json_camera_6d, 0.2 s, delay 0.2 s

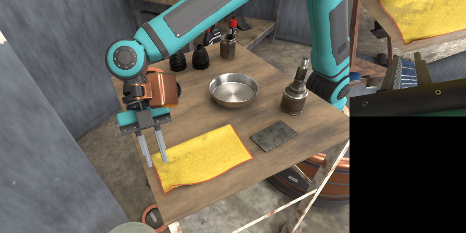R -41 95 506, 27 96 6, 95 -28 13, 24. Camera 1297, -13 -71 -69
{"arm": {"position": [-0.041, 0.095, 0.506], "rotation": [-0.141, -0.019, 0.990, 0.951, -0.280, 0.130], "gripper": 0.024}}

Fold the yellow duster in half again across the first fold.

{"arm": {"position": [-0.043, 0.094, 0.506], "rotation": [-0.160, 0.016, 0.987, 0.931, -0.331, 0.156], "gripper": 0.024}}
